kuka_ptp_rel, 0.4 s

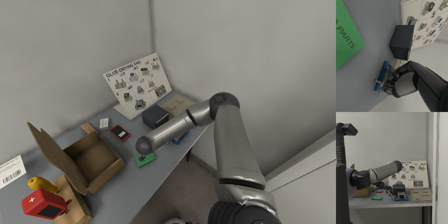R joints 107 38 50 119 -128 -100 86, 445 -211 44, -19 -65 -74, 96 -28 0, 9, tips 12 24 105, 13 55 105, 5 37 63, -8 34 55. Torso joints 717. Base. Head -27 44. Camera 124 -39 594, 64 -33 -70, -46 -89 0

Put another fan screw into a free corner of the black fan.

PTP_REL {A1 -1.57, A2 0.02, A3 -1.42, A4 -0.75, A5 -1.45, A6 1.05, A7 1.41}
GRIP(8.6)
